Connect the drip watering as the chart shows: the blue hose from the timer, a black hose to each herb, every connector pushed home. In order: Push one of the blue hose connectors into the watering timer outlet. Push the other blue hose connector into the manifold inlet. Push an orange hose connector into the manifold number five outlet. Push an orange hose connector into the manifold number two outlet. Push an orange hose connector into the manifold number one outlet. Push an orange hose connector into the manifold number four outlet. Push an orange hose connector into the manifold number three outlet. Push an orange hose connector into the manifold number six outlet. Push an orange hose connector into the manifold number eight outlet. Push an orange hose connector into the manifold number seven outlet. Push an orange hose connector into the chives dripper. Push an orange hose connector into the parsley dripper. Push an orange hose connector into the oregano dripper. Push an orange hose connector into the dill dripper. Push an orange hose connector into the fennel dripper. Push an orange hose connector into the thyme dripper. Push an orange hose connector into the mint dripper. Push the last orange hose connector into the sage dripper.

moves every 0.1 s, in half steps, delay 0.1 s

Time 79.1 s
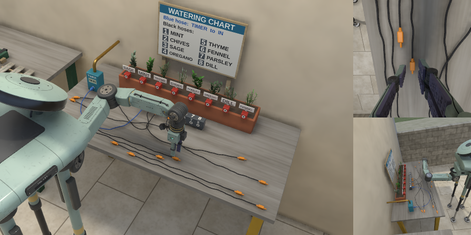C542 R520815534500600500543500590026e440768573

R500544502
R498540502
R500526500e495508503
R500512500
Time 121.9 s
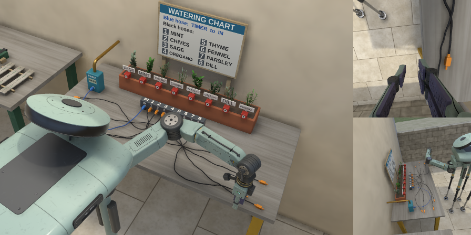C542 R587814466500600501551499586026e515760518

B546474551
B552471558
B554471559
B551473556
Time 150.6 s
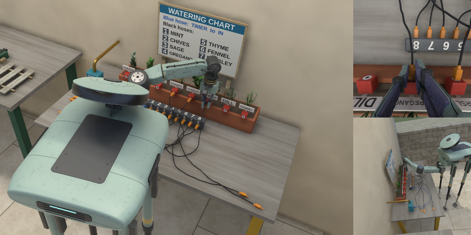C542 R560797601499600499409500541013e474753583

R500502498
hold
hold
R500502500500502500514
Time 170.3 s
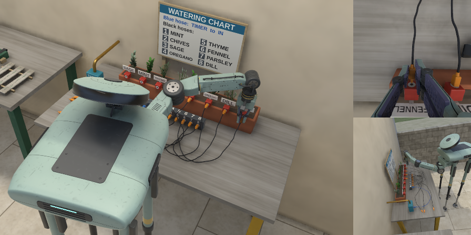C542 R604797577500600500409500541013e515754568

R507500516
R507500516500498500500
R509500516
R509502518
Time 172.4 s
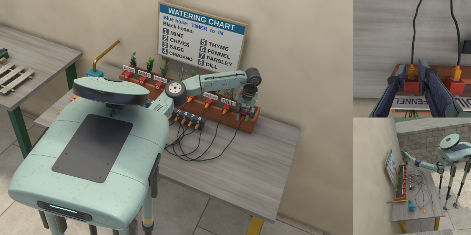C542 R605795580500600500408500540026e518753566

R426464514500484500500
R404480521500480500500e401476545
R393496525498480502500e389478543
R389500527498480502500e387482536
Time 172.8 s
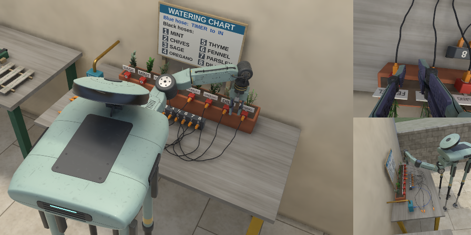C542 R592788582501600501405500530026e504748573

R387502526498480502500e386486528
R391500525498480502500e392490519
R389500527498478502500e391492513
R389500527500478502500e393494505
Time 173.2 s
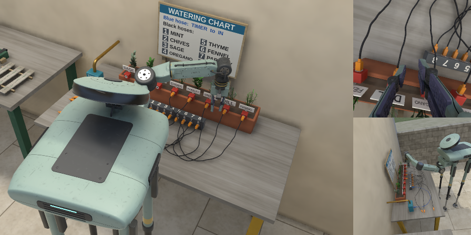C542 R568788587501600500401501516026e480745579

R387500526500480502500
R389500527498480502500e399522504
R391500527498480502500e404530503
R388502528500478502500e402520490
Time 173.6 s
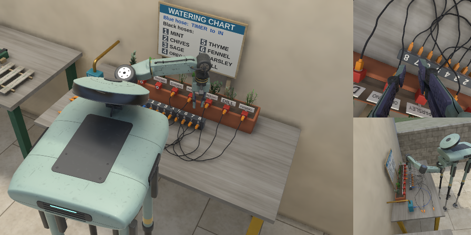C542 R545788593501600500400501501026e457745580

R389502527500480502500e404508479
R389500525498480502500e407508473
R389500525498480502500e410508470
R391502527500480502500e413508464
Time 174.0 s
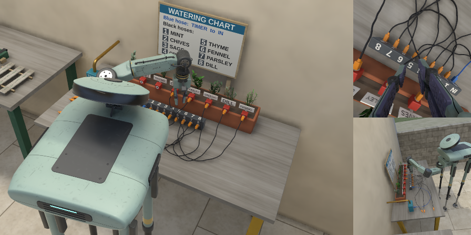C542 R522788598501600500401501486026e437749576

R391502527500480502500e419502457
R389504527500478500500e420498449
R391506525500478500500e426504450
R391510525500480502500e434510454
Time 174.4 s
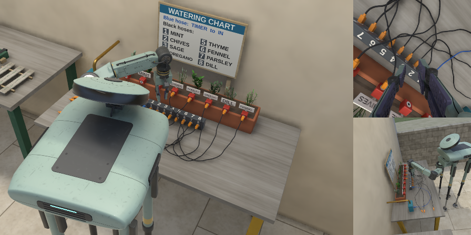C542 R499789604501600500404501471026e419750567

R393514525500480502500e440514455
R393518525500480502500e444516454
R391520527500480502500e448520455
R393520525500480500500e453522458
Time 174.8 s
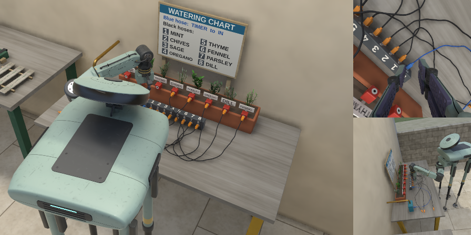C542 R476792609500600500410500457026e405753557

R393522525500480500500e458518457
R391522525500480502500e463516460
R395520526500480502500e470514465
R393520525500478502500e472514466
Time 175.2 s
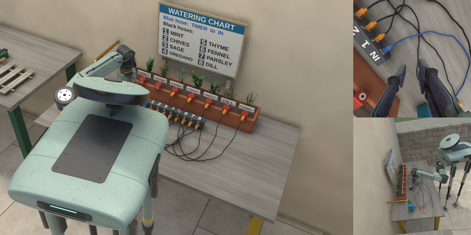C542 R450797615500600500418500443026e394758546

R395520526500480500500e476514469
R393522525502480500500
R393522525502480502500
R393522523500480502500
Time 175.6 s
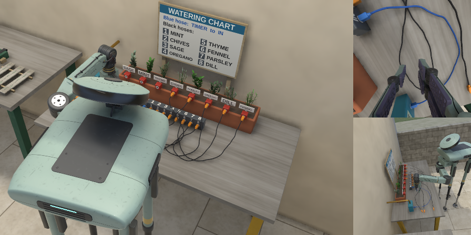C542 R428801621501600500427501431026e390762541

R395520526500480502500e492510490
R395520526502480502500e495506495
R395520526502480502500e498508500
R391522525502480500500e499512504
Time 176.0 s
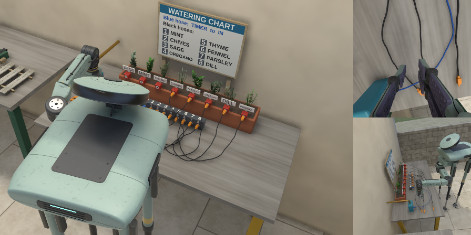C542 R408805625501600499437500423026e388763540

R393522525500480500500e505510513
R397524526502480502500e508510520
R420526523502484502500
R453530513502488502500
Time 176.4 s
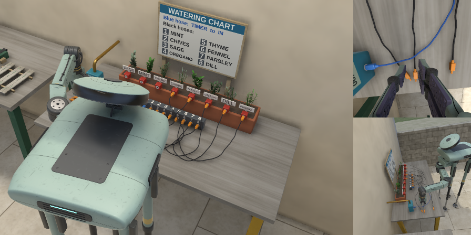C542 R385810630501600499449500414026e389766542

R478526508502492502500
hold
hold
hold
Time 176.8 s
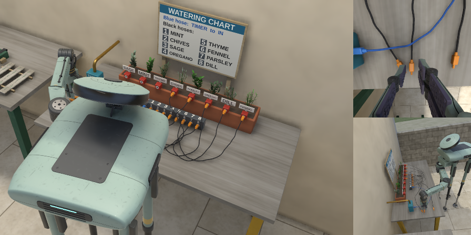C542 R379814632500600500454500411026e390769544

hold
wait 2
R502500502
hold
hold
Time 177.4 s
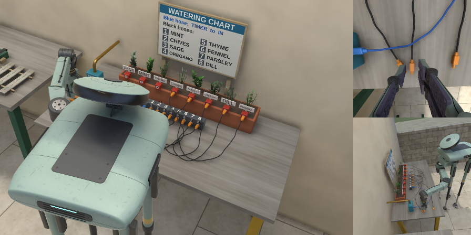C542 R379814632500600500454500411026e390769544

hold
R502510498500500500494
R505524495
R505540495
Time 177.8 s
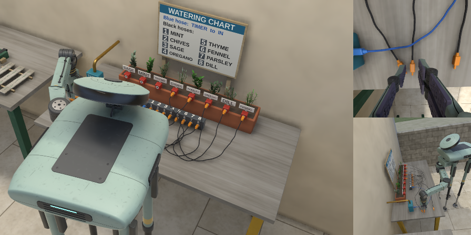C542 R379816632500600500454500411024e390769544

R503546496
R496536501498500500500
R491520504
R493508505
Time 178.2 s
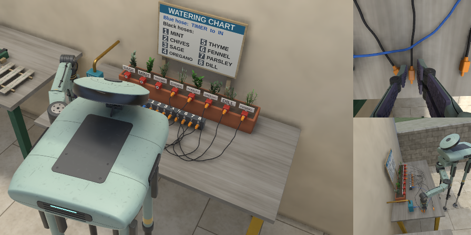C542 R379824632500600499454499411020e388774543

hold
R498502500
R498502500500500500480
R500500500
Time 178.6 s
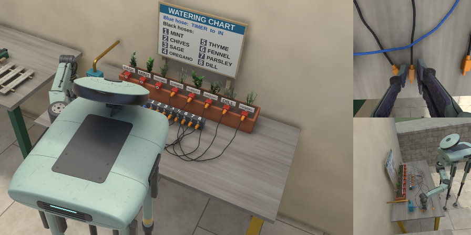C542 R378824632500600499454499411020e389774544

hold
hold
hold
hold
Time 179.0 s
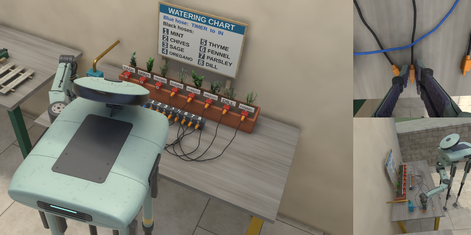C542 R378824632500600499454500411013e389774544

hold
hold
R500484500500502500500e502484500
R500464500500506500500
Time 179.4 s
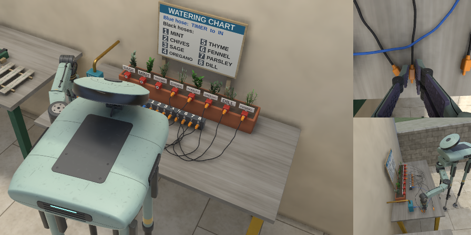C542 R379823632500600499454499411013e389773544

R500434500500516500500
R502410500500526500500
R504392499500532500500e518448510
R511394496500534500500e520444510
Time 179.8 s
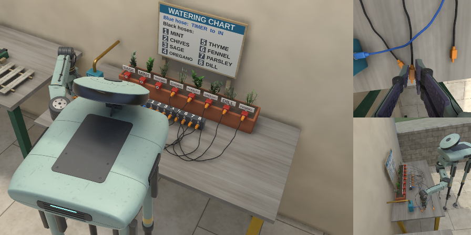C542 R379809632500600500442500418013e390768545

R542422494500534500500e512458500
R577452491500534500500e502474490
R602478488500534500500e495488487
R607492485498534500500e496498491
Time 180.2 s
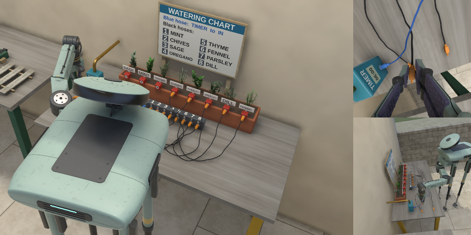C542 R390794631499600500424500435013e392759544

R611498484498534500500e498500498
R609500483498534498500e502502502
R609498485498534498500e506500509
R609498485498532498500e511498516
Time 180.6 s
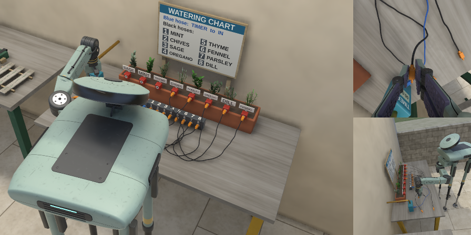C542 R413794627499600500410499456013e392758543

R613500486500534498500e514502523
R611500486500534498500e516500524
R609498485498534498500e521498529
R609498485498534500500e526496534
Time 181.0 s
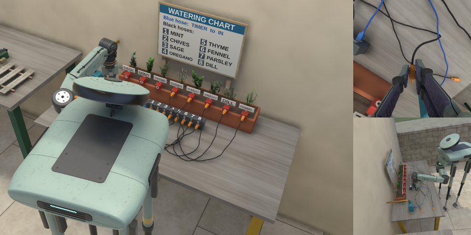C542 R436793624499600500402499479013e395758547

R611498486500534500500e531498539
R609498485500534498500e533498539
R609498485500534498500e537498540
R611498486500534498500e544496546
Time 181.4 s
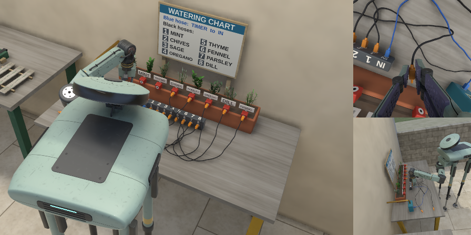C542 R462793621500600500400500508013e403757557

R609498487500532500500e550496547
R607502495498534500500e557498550
R589514522498532498500e561506551
R572524547500530498500
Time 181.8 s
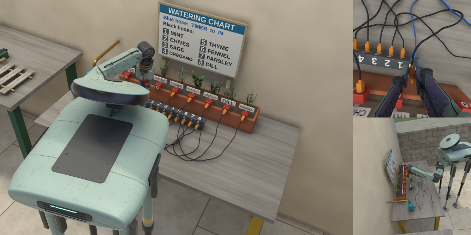C542 R482793620499600500404499529013e412756565

R545524550500522498500
R525518538502512500500
R506508520
R501502506
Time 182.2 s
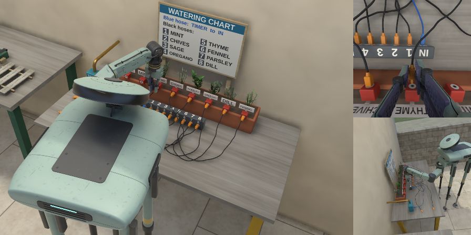C542 R491797629500600500409500541013e422759573

hold
hold
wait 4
R502502502500502498500
R501502506
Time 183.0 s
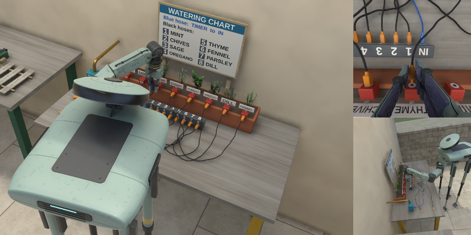C542 R490797629500600500409500541013e423759574

R502500511
R505500513
R507500516
R509500516
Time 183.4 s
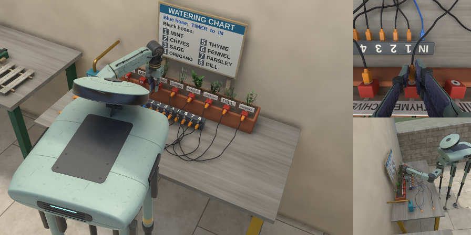C542 R491797631501600500409501542013e424759574

R509502518
R509502518
R507502516
hold
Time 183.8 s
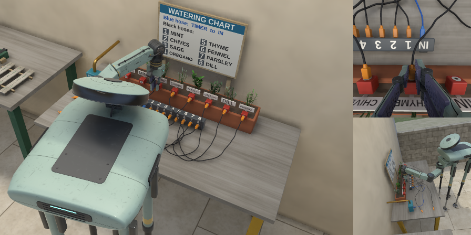C542 R492797633500600499409500542013e427760576

R503502505
R500502500
R500502498
hold
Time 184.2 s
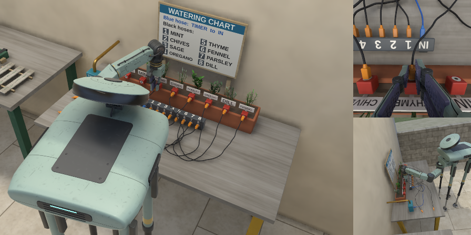C542 R492797633500600500409500542013e426760576

hold
R500502500498500500514
R500502500498500500513e500494498
hold
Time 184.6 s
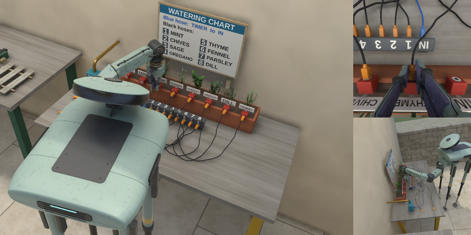C542 R492798633501600500409501542015e426760576

hold
hold
hold
R500490498
R499476496
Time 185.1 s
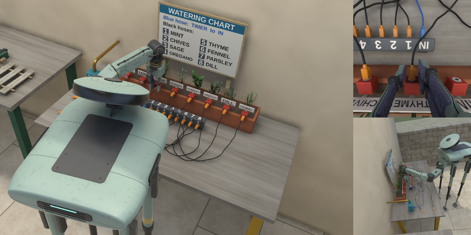C542 R492798633501600500409501542026e426759575

R489466496502492500500
R470462496500478500500
R451474498500468500500
R434494501500462500500e462492476
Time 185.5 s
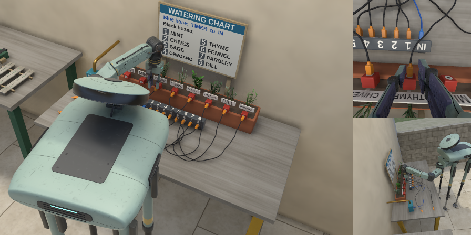C542 R488790632501600500405501532026e423756573

R426510503500462500500e456498473
R424514505500462500500e456504473
R423516507500460500500e459504471
R425516507500460500500e461506472
